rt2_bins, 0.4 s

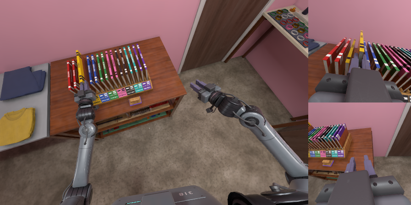R 496 -274 256, 84 33 -43, 37 -93 0, 28. L 616 355 209, 98 18 -7, 18 -98 0, 12. Base. Camera 215 -8 789, 36 -5 -93, -14 -99 0

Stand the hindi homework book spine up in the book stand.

0 128 128 128 128 128 128 180 128 128 97 127 136 128 255 128 128 128
